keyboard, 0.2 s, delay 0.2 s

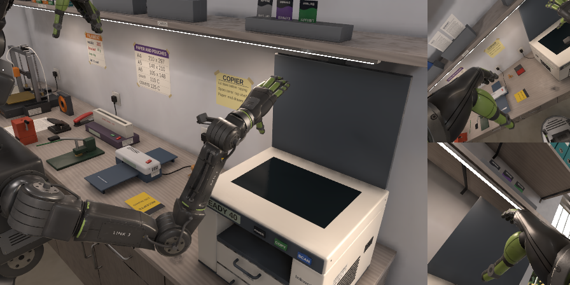R 162 334 920, 61 44 66, 29 -90 33, 96, tips 15 -26 115, 21 116 118, 4 118 118, -13 117 116, -28 112 97. L -356 135 946, 0 100 0, -70 0 -72, 96, tips 15 12 123, 21 -106 124, 4 -106 125, -13 -107 122, -28 -104 102. Camera 1665, 0 44 90, 100 0 0

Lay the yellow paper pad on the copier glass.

R> a40 f20 w19 k3 q2 j3 thumb 0 -3 0 index 0 2 -1
